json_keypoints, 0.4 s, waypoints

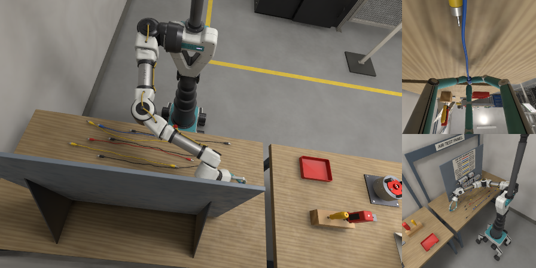R 594 349 846, -10 73 -68, -91 21 37, 13, tips 0 -12 200, 9 7 197, -14 8 199. Base. Camera 911 23 1964, -45 7 -89, -10 99 13
{"arm": {"points": [606.3, 261.8, 927.4, 608.8, 345.9, 840.3, 578.8, 352.9, 852.5], "thumb": [0.0, -11.8, 199.6], "index": [9.0, 7.1, 197.0], "middle": [-13.5, 7.8, 199.3]}, "base": [0.0, 0.0, 0.000]}

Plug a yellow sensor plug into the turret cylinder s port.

{"arm": {"points": [588.0, 304.7, 899.7, 593.2, 389.9, 814.7, 575.6, 395.9, 822.0], "thumb": [0.0, -3.9, 197.3], "index": [4.5, -2.4, 194.2], "middle": [-13.5, 7.7, 199.4]}, "base": [0.0, 0.2, 0.000]}
